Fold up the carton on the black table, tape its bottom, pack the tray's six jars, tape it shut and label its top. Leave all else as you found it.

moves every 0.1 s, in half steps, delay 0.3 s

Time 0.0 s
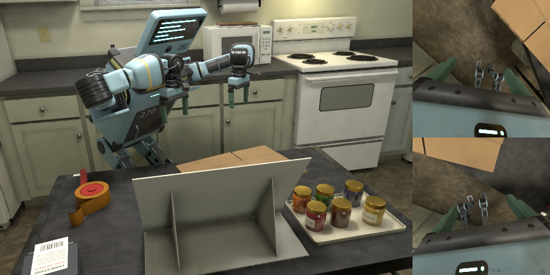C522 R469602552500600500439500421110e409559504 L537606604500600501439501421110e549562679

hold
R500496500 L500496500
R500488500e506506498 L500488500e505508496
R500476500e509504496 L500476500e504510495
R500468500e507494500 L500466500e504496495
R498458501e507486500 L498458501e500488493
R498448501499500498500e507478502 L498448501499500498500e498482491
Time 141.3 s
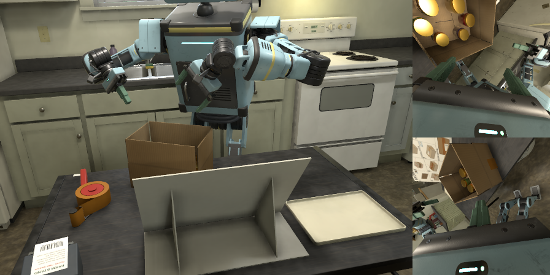C522 R424584552553575460440566545000e369570642 L484571518444572542443430543110e588548513

B501497507
B504491522
R497502500 B507484539
B510478553
B512474561
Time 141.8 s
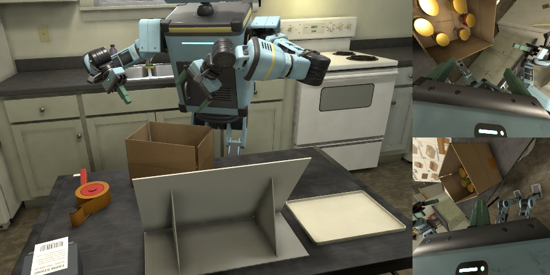C522 R425584552554575461440567545000e368570641 L485571518444572542443430543110e588548513

B512473564
B511475561
B510479552
B507484539
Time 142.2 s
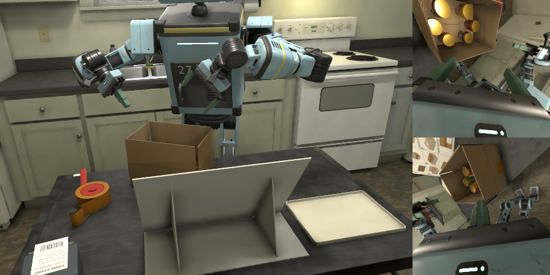C522 R426584539559575469434567535000e358570619 L491571514439572533437430534110e594548525

B504491522
hold
hold
L503500500
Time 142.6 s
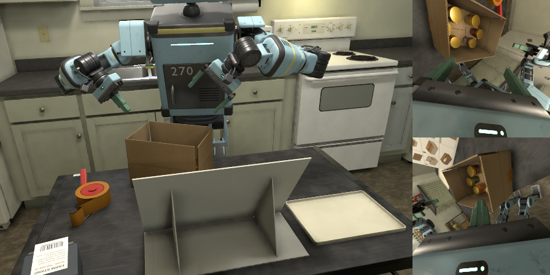C522 R430584525563575479429567524000e350570593 L497571511434572522432430523110e598548539

hold
hold
hold
hold
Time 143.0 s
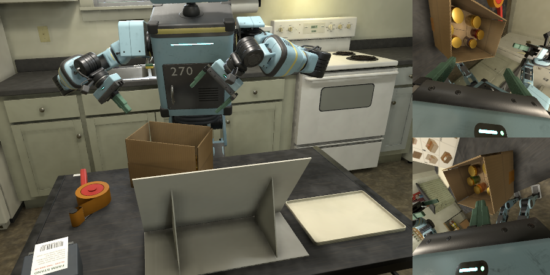C522 R431584525563575480429567523000e349570591 L499571511434572522432430523110e598548540

R500542503 L498536501501500502500
R498584504 L496574501502500506500
R498602504 L494590502503500508500
R500594503 L493582500502500506500
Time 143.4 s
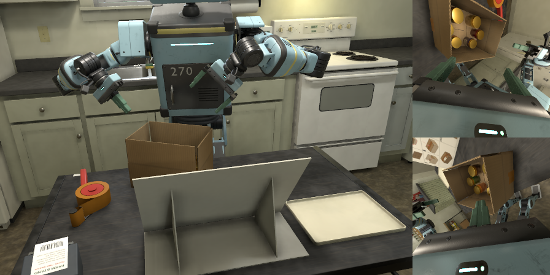C522 R431584524563575479429567523000e349570591 L498571511434572522432430523110e598548540

R507580500 L486570505501500504500
R518558494 L476554508
R532532489497502500500 L462532513e477510489
R541512485 L450516517499500496500
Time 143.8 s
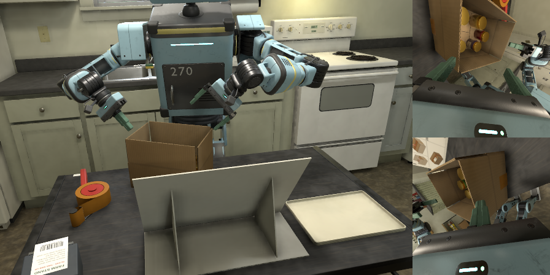C522 R430604525564574480429567523000e351577599 L497589511431568523435427521110e598559543

R541506485500500500500 L449512518497500492500
R535508487 L449522518497500490500
R529510489 L453530517495500486500
R524510489 L456538515493500480500
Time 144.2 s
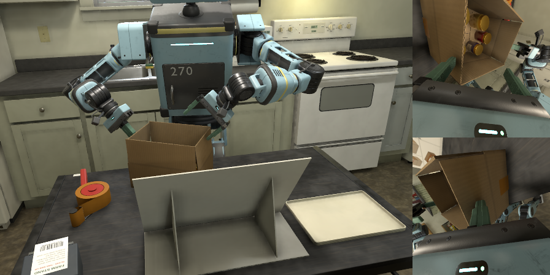C522 R437612523564574478430567523000e357584597 L489597514431569523435427522110e593562541

R523512491 L461544514492500476500
R520514490 L465546513493500473500
R518518491 L470550513491500467500
R518524491 L474554512488500460500
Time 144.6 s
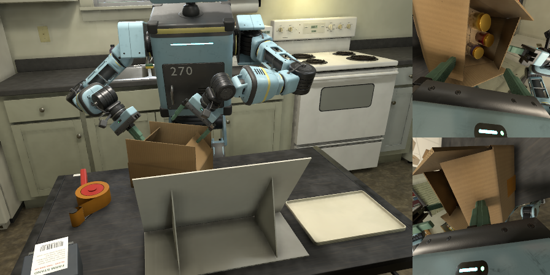C522 R443615521563575479429566523000e361589592 L479602517440577520427437525110e584561535

R518526491 L477556509487500455500
R517526493 L483558507486498453500
R512522493 L489558506484498452500
R505512496 L494554505485500456500
